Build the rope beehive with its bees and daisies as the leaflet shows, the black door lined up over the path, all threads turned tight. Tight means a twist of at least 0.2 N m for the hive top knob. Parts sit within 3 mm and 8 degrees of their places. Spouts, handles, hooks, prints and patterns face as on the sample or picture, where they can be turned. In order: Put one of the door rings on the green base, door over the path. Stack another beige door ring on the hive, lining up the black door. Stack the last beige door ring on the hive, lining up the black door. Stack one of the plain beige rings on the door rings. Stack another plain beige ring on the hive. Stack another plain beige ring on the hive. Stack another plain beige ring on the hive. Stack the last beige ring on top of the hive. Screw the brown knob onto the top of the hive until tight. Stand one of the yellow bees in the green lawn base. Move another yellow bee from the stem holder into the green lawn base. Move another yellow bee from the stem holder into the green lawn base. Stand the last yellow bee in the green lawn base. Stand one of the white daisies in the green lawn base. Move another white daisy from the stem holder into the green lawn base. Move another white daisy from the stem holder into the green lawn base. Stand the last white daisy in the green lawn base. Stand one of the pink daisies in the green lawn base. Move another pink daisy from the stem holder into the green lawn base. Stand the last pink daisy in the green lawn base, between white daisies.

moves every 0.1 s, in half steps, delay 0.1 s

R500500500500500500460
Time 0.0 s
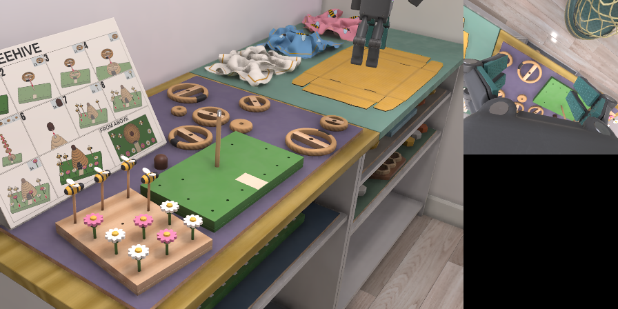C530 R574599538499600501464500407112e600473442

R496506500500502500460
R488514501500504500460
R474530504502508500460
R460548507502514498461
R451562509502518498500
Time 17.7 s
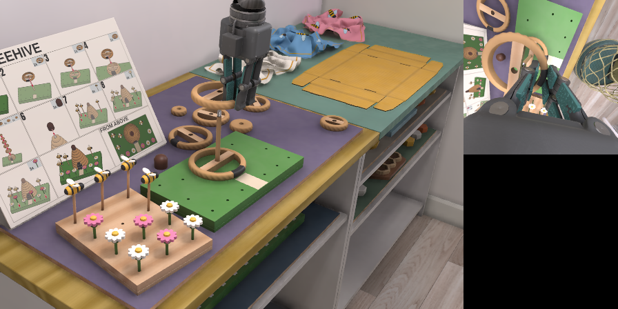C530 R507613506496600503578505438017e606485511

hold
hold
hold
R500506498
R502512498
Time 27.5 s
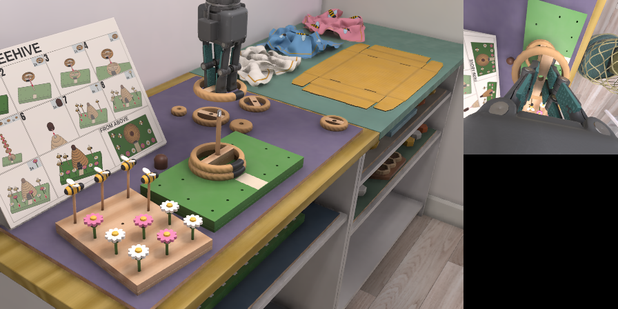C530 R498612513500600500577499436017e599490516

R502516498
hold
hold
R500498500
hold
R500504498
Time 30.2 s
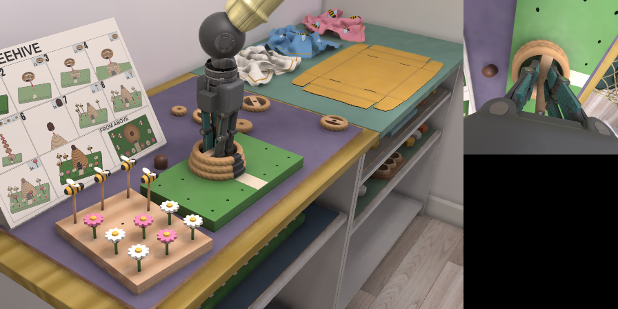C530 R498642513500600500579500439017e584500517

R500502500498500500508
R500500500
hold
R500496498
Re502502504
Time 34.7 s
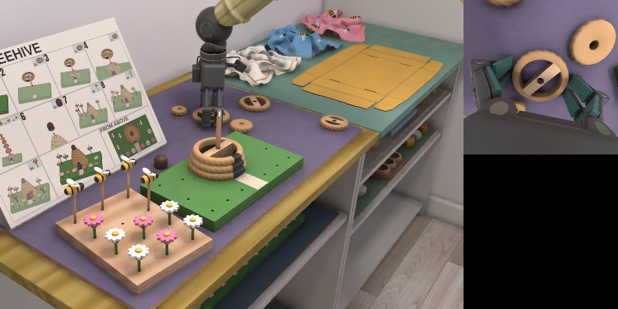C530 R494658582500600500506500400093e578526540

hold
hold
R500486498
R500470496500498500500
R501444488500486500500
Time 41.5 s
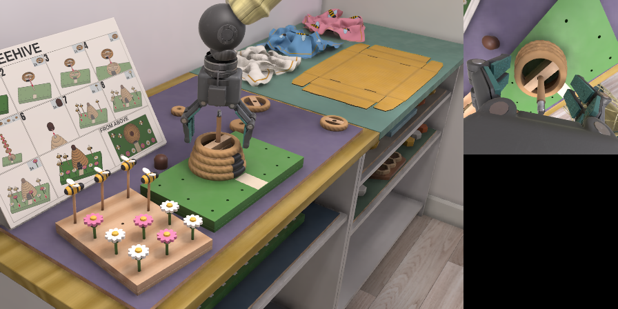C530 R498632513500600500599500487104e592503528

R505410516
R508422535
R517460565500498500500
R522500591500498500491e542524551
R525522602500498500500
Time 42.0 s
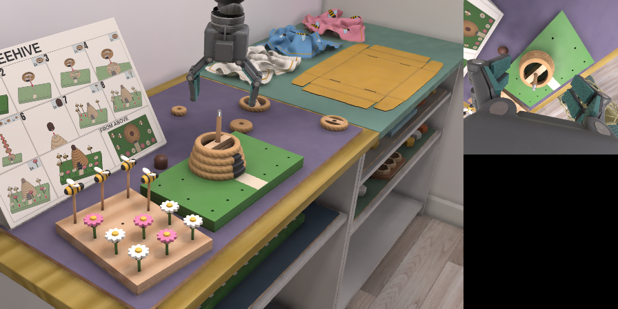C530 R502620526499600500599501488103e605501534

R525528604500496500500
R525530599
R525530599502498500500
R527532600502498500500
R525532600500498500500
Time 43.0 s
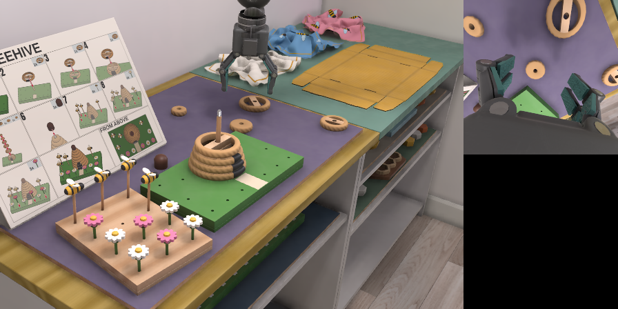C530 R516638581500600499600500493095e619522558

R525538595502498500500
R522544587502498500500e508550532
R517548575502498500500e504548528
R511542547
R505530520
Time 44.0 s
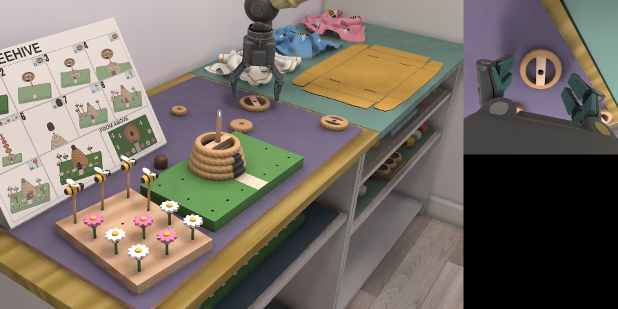C530 R523652603500600500600500496095e620535566

hold
hold
R498498496
R498496496
hold
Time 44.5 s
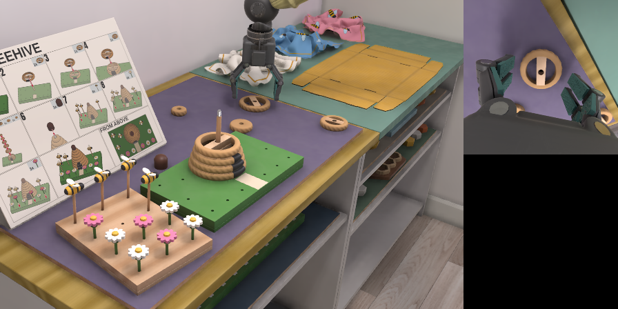C530 R522651603500600500600500496095e620535566

hold
hold
R500512502
R500524504
R500530504
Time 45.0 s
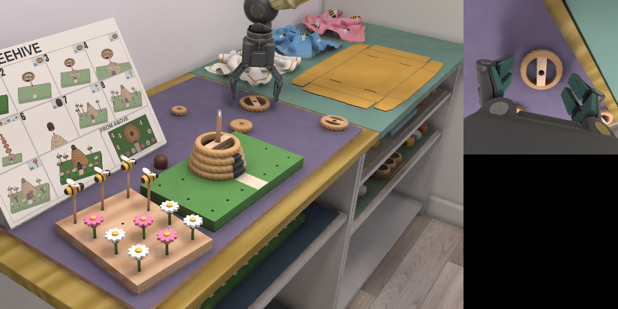C530 R522654603500600500600500496095e619536566

R500526500
R500514498
R500504498
hold
R502498498500500500474
hold
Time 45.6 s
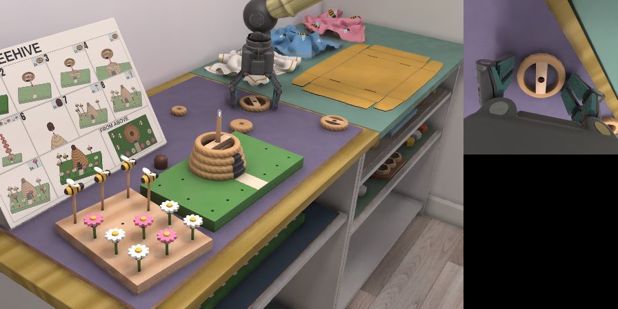C530 R522658604500600500600500496095e618537567

hold
hold
hold
hold
hold
hold
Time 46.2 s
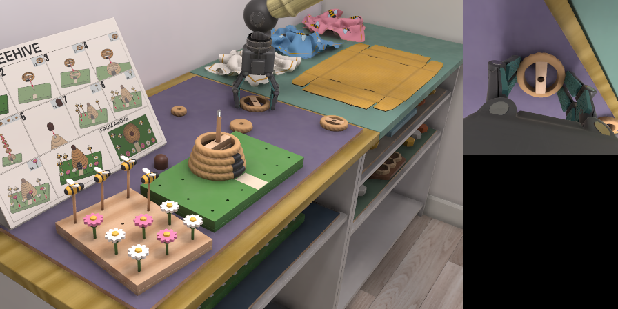C530 R522658604500600500600500496080e618537567

R500502500
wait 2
R500486500
R500468496502502500500
R494444474500510500500
R487428451500516500500
R481428427500520500500e500444468
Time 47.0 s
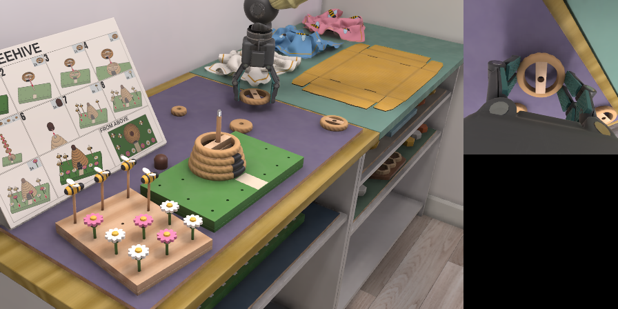C530 R521647599500600500599500489080e620530563

R478436411500524500500e493442462
R477444403500524498500e487442457
R475448401500524498500
R475450400500524500500
R475452400498524500500
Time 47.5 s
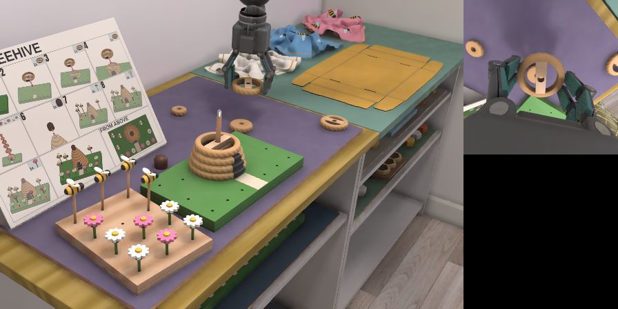C530 R514632574500600501594501467080e616514551

R475452400498522500500
R475452400498522500500
R473452400498524500500e480452445
R475452400500524500500e478456445
R475454400500524498500
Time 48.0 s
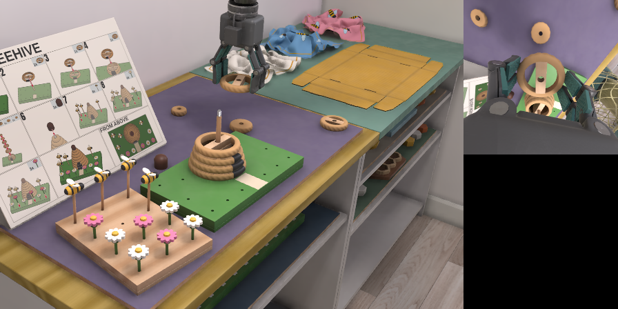C530 R507619547499600501585501447080e610500535

R475456398498528498500
R473460396498530500500
R473470398500528500500
R475494403500528500500
R478518417498526500500
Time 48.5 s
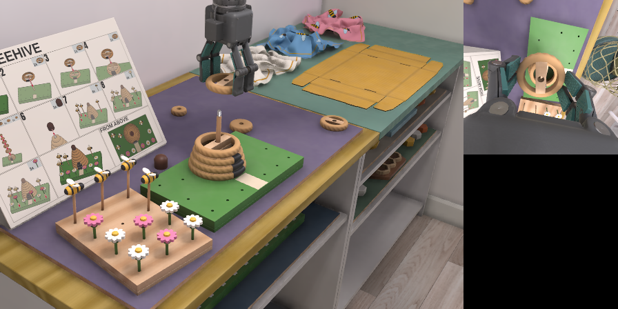C530 R499612517500600501565500424080e601489515

R489532451498518500500
R497532482498508500500
R500520498
R500506502500500502500
R500500500
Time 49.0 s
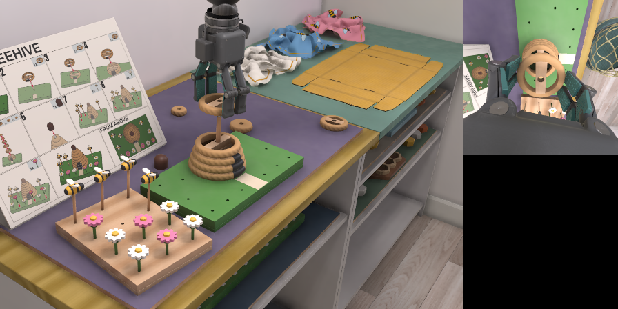C530 R498617513500600500561500421080e595489511

hold
hold
R500502500
R500506500
R500516500
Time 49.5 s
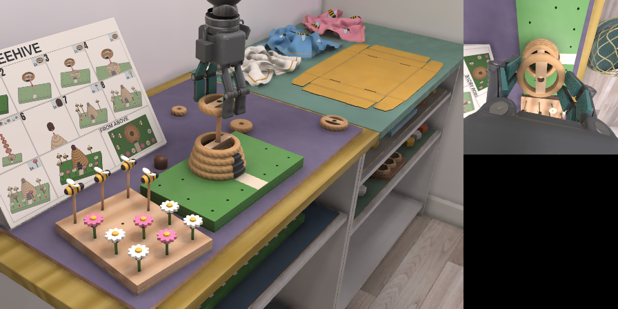C530 R498618513500600500561500421080e595489511

R502524500
R502524498
R500516498
R500508498
R500502500
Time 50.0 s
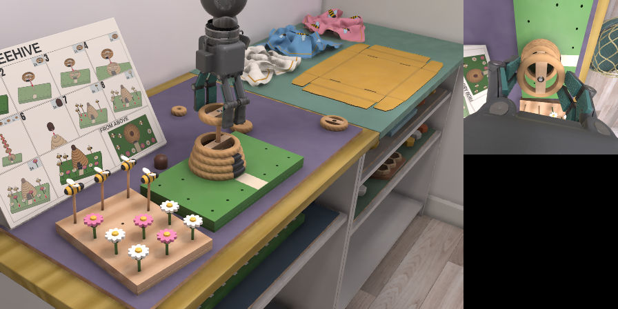C530 R498623513500600500561500421080e592491511

hold
hold
R500508498
R500518498
R500534500
R500546500
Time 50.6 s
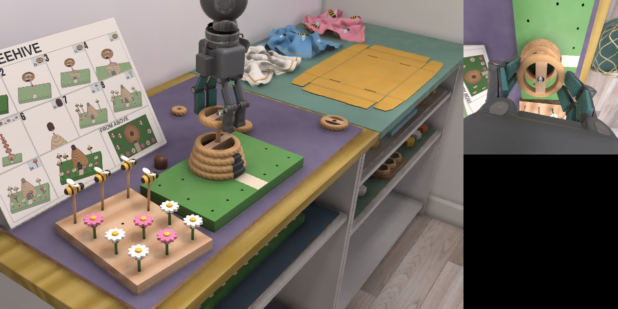C530 R498627513500600500561500421080e590492512

R500546500
R498538500
R500526500
R500516500
R502508498
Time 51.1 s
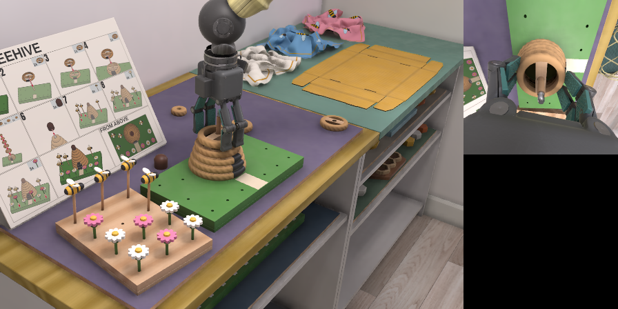C530 R498636513500600500561500421080e585496512

hold
hold
hold
R500504500500502500512
Re501504508
R500502500500500500500
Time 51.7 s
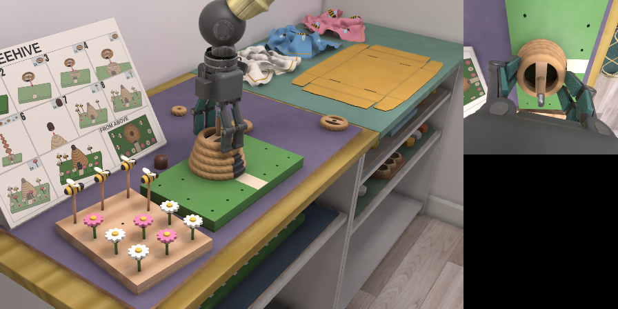C530 R498637513500600500560500420093e585496513

hold
hold
hold
hold
hold
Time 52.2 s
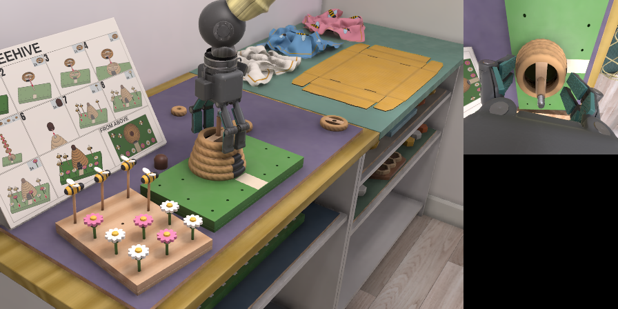C530 R498637513500600500561500420092e585496513

R502486498
R500466498
R500436500
R504418504
R523426520500502500500
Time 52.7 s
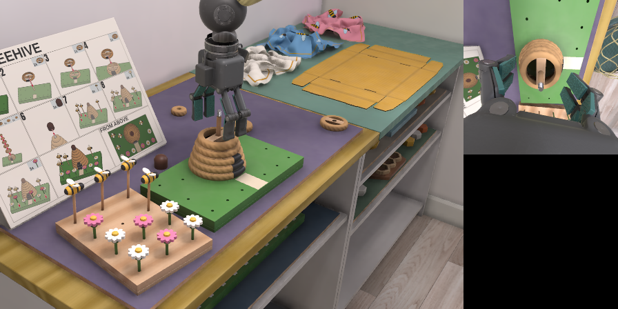C530 R498625513500600500561500420092e592492512

R545448541
R564482560500504500500
R575510569500504500490
R577524571500504498500
R579528571500504498500
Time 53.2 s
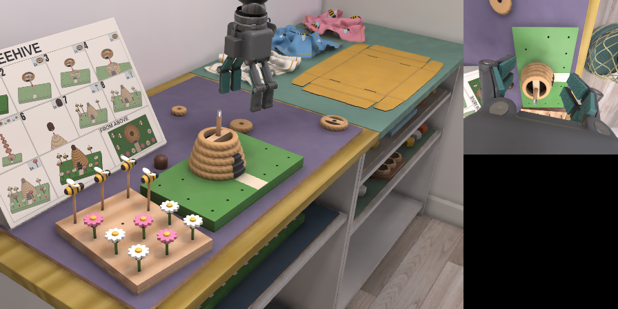C530 R515621528499600500558500419082e609488520

R579528571
R577530569502504500500e555510538
R577532569e553512536
R577532571500504498500
R577530569
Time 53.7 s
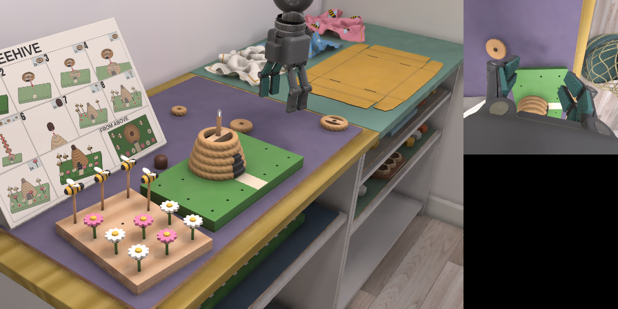C530 R539630549500600499555500417082e625491531

R577530569502504500500
R577530569502504500500
R577532569
R575536569502504498500
R573540569e540522531
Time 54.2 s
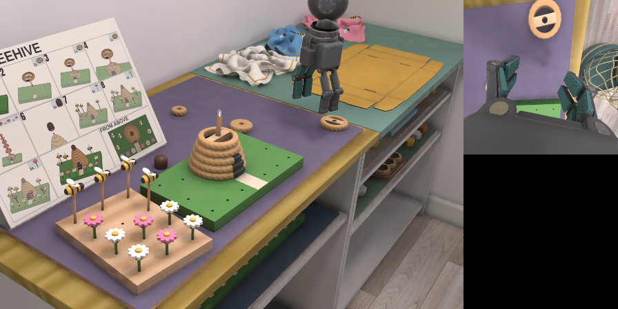C530 R558639566499600499553500415082e639496539

R566542562502504500500
R558544554
R536542534
R515532513502502498500
R504516502
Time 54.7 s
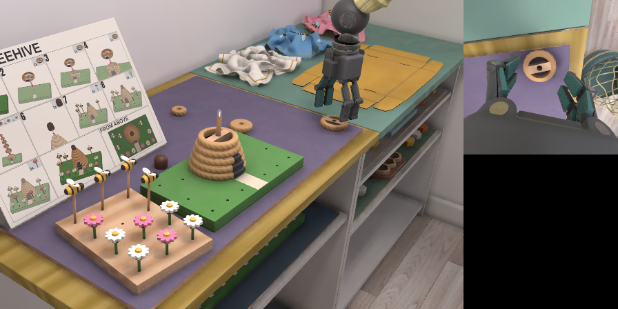C530 R571650578500600500551500414082e644502546

hold
R500498498500500500500
hold
R500502500
R500510504
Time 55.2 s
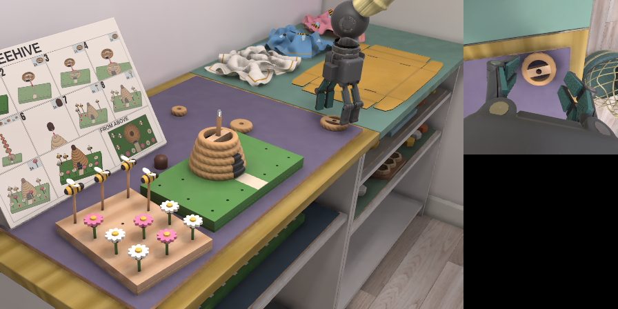C530 R571651578500600500550500414082e643502546

R498522506
R498530504
R500528502
R500514500
hold
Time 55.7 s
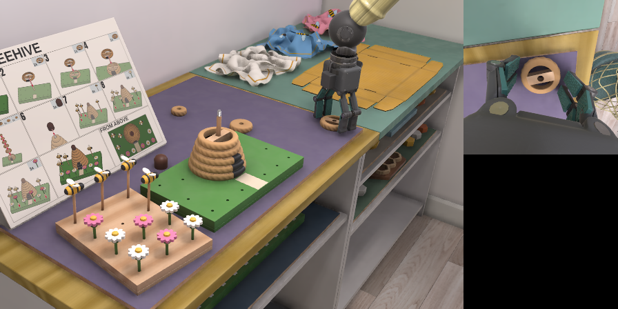C530 R571657579500600500550500414082e640505549

hold
R500500498500500500474
hold
hold
hold
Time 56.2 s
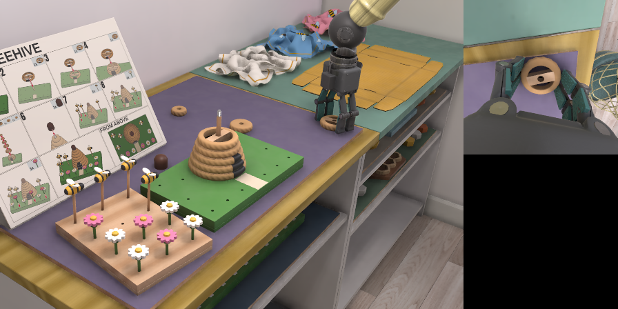C530 R571657579500600500550500414068e640505549

R500498500
hold
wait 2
R500484498
R498468496500498500500
R487446487500486500500e531484486
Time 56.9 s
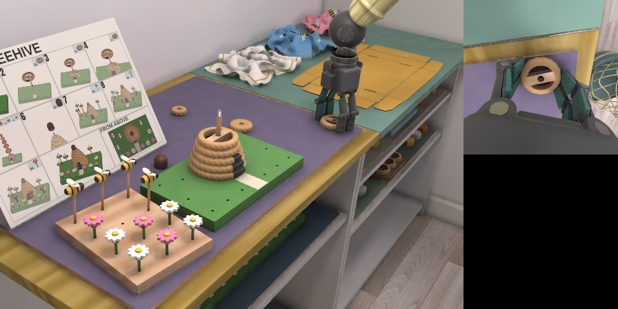C530 R571655579500600500551500414067e642504548

R474434474500474500500e533482484
R457438459500468500500e515484485
R440450444500464500500e493488488
R431460435500462500500e479492491
R427462433500462500500e474496494
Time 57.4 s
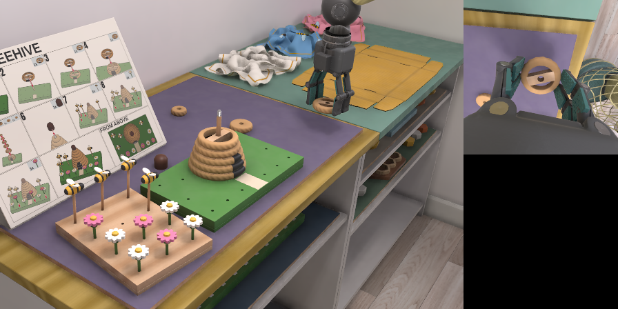C530 R560640569500600500572500430067e643499543

R427462431500464500500e472498496
R425460429498464500500e470500496
R425462429498462500500
R425462431498462502500
R427462431498462502500
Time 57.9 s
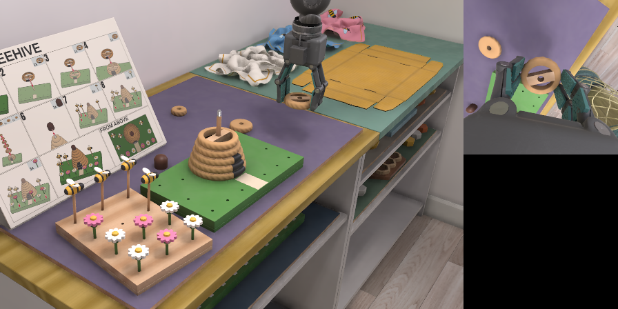C530 R538629549500600500593500463067e633498541

R427460431500462502500
R425462431500464500500
R425462429498464500500e451506493
R425462431498462500500e454508495
R427464435498462502500
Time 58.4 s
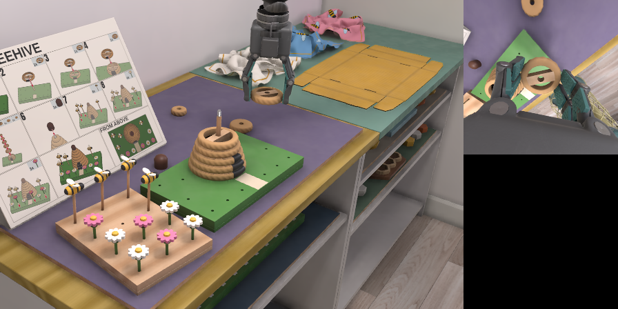C530 R519619532501600500600499494067e619498538

R431466437498464502500
R436470438500464502500
R440484444500464500500
R447502452500466500500
R466518468498476502500
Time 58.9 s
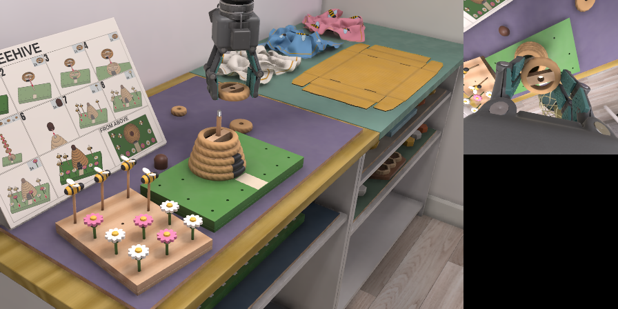C530 R501612516501600500596499529067e605500534

R487526487498486502500
R500516498
hold
R500500500
hold
